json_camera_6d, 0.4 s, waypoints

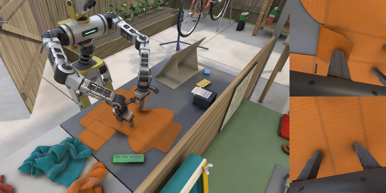R -106 153 1132, 13 61 78, 85 34 -40, 70. L -20 61 1199, -7 84 54, -53 43 -73, 0. Base. Camera 1659, 0 -77 -64
{"right": {"position": [-0.106, 0.153, 1.132], "rotation": [0.515, -0.713, 0.476, 0.848, 0.342, -0.405], "gripper": 0.070}, "left": {"position": [-0.020, 0.061, 1.199], "rotation": [0.846, 0.342, -0.408, -0.527, 0.431, -0.733], "gripper": 0.000}, "base": [0.000, 0.000, 0.000]}

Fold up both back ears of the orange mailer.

{"right": {"position": [-0.107, 0.162, 1.140], "rotation": [0.514, -0.712, 0.479, 0.849, 0.341, -0.404], "gripper": 0.070}, "left": {"position": [-0.003, -0.008, 1.174], "rotation": [0.744, 0.410, -0.528, -0.668, 0.455, -0.589], "gripper": 0.015}, "base": [0.000, 0.000, 0.000]}
